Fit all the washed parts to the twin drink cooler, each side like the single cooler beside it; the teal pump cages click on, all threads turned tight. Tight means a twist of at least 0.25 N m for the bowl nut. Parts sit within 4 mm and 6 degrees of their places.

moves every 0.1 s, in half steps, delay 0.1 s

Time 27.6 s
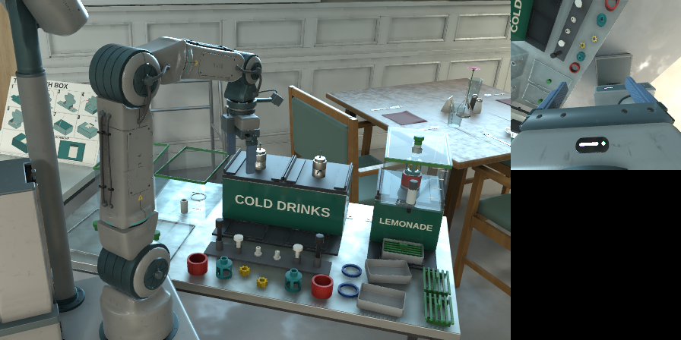C524 R492634550500600500539500408110e442562479

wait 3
Re501488502
R500502500e501480502
Re503474505
Re503474505
Re505470505
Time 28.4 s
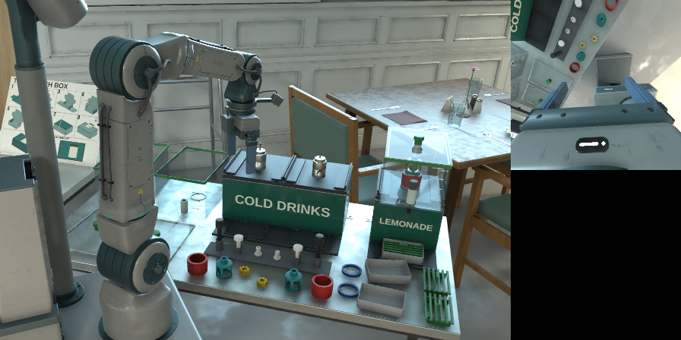C524 R492634550500600500539500408110e443557480

Re505464505
Re506460508
Re508458510
Re507458512
Re507458512
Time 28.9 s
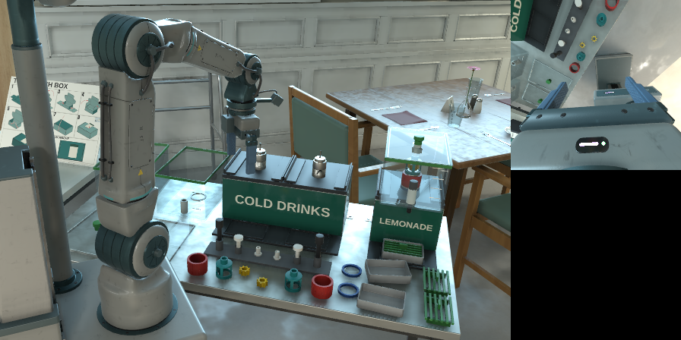C524 R492634550500600500539500408110e444547482

Re509458513
Re511458513
Re510458515
Re510458515
Re512458518
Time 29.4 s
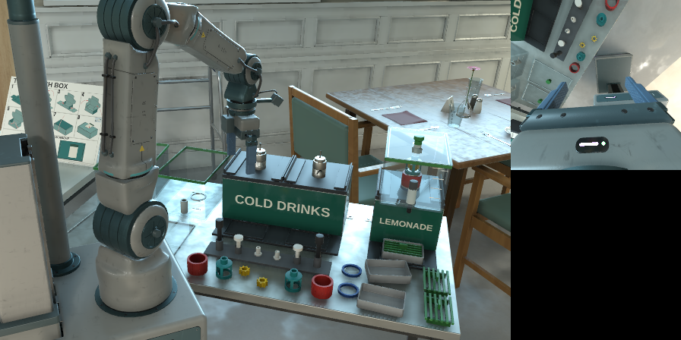C524 R492634550500600500539500408110e447537486

Re514458518
Re514458518
Re512464518
R500498500e508470515
Re507478512
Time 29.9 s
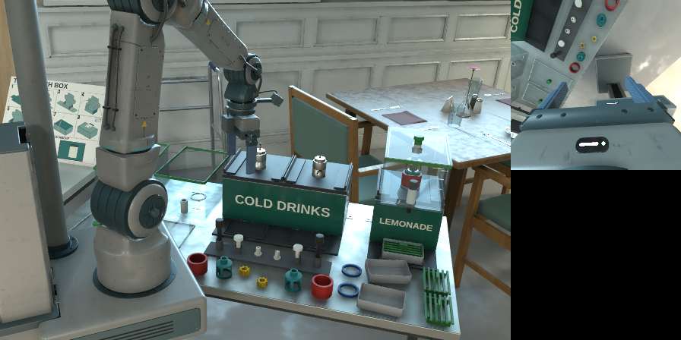C524 R492634550500600500539500408110e450527490

Re506482508
hold
Re503492503
hold
hold
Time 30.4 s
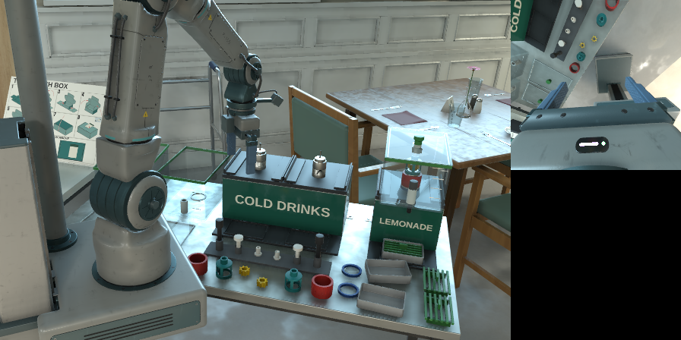C524 R492634550500600500539500408110e451524492

hold
hold
B501500501
B510500506
B525500516
B541501527
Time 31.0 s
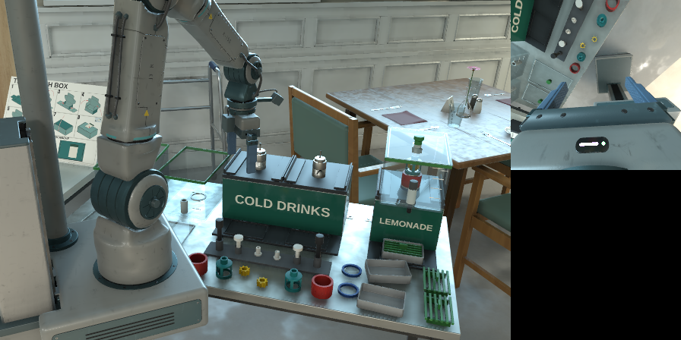C524 R494634552500600500540500408110e454524494

R505502503 B553502535
B558502538
B557502537
B550502532
B538501524
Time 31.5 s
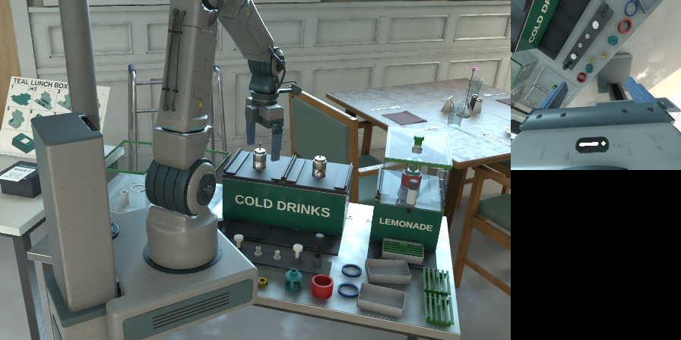C524 R509634573500600500552500414110e475524509

B522500512
B507500506
B500500511
R499498498 B498500524
B499500539
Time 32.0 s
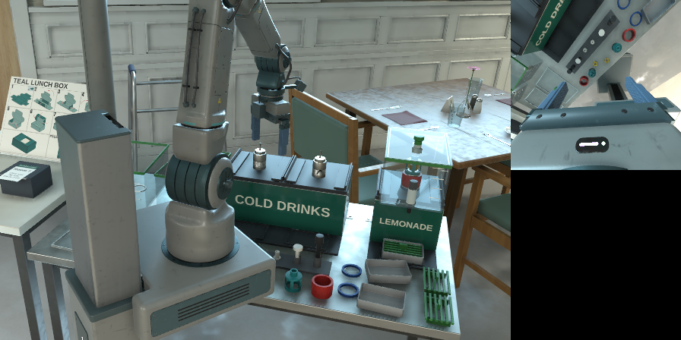C524 R509634578500600500556500417110e479524513

R499500502 B500500552
B501500563
B500500570
B500500576
B500500580
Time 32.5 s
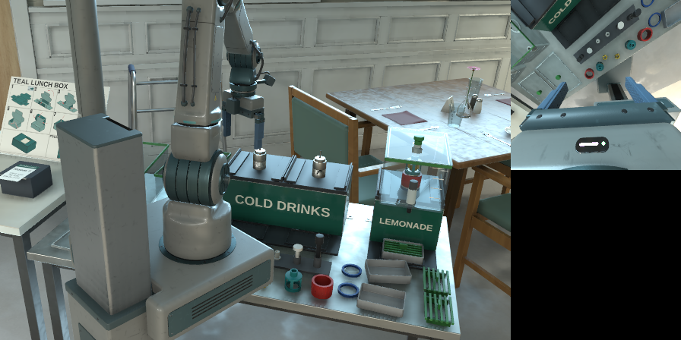C524 R488634587500600500572500431110e473524517

B500500583
R500500500 B500500583
B500500580
B500500575
B500500568
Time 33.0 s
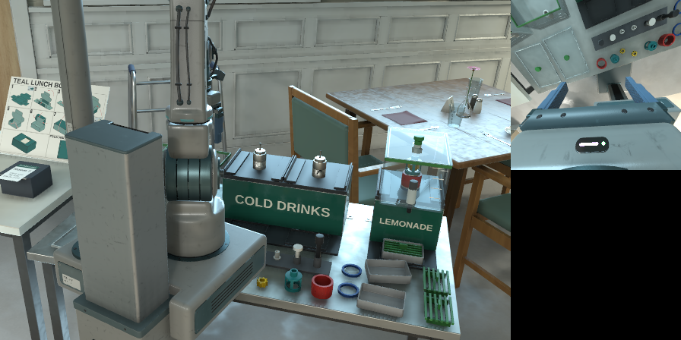C524 R459634591500600500589500454110e464524519

B500500559
B500500547
R502500501 B500500534
B500500521
hold
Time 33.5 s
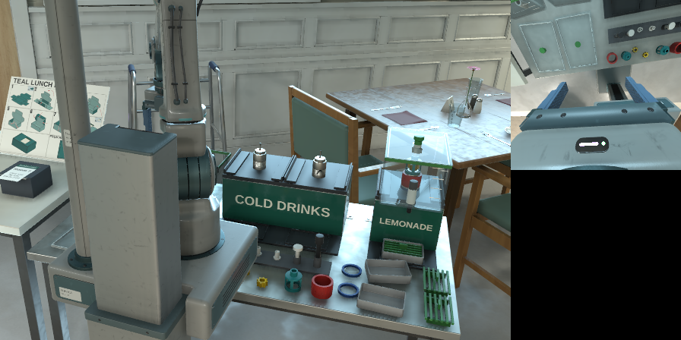C524 R443634590500600500595500468110e459524520

R502500501
hold
hold
hold
R502500499
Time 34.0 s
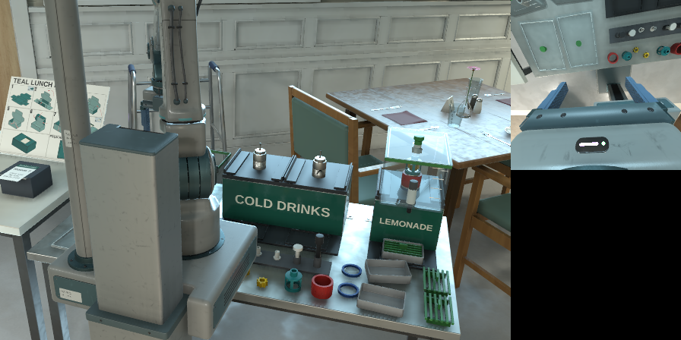C524 R443634590500600500595500468110e459524520

R518502494
R539506488
R564520478502500499500
R584538473
R595552470504500499500
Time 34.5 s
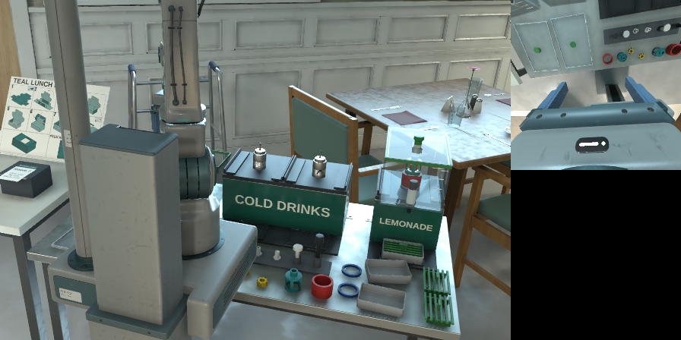C524 R454638586501600501595500468110e462524517

R597556470504502499460
R598556468504502499460
R596556468502500499460
R598556468503500497460
R597556470503500497460
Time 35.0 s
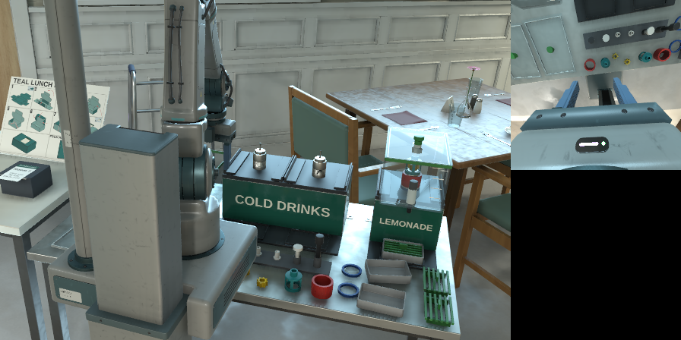C524 R479653578501600504595500468035e466524522

R598556468505502497483
R596556468
R596556468504500499500
R596556468502500499500
R598556466503500497500
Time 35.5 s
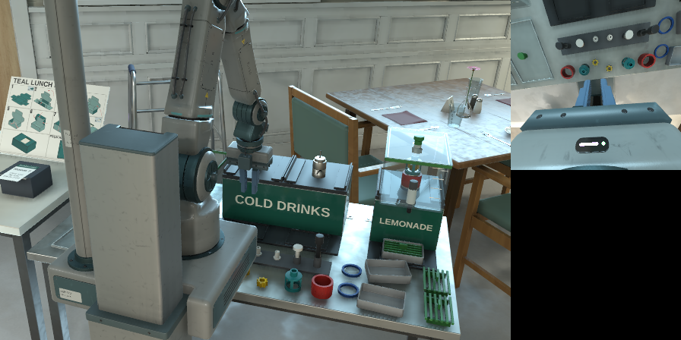C524 R503667570502600507594500467018e479529534

R596556466505500497500
R596556468505500497500
R596558468505502497500
R596558468
R596558466504502499500
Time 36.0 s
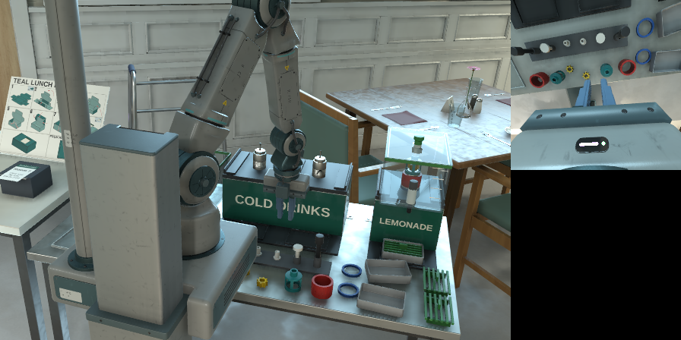C524 R528682561504599510594500466018e506539536

R596556466505500497500
R594558465
R594558467503500497500
R594558467504502499500
R594558465504502499500
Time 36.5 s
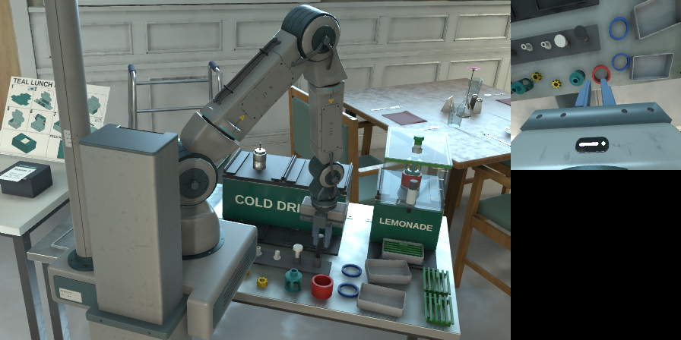C524 R552697552505599514594500466018e530554527

R594558465
R589562468503500497500
R582566472
R560562479502500499500
R534552488
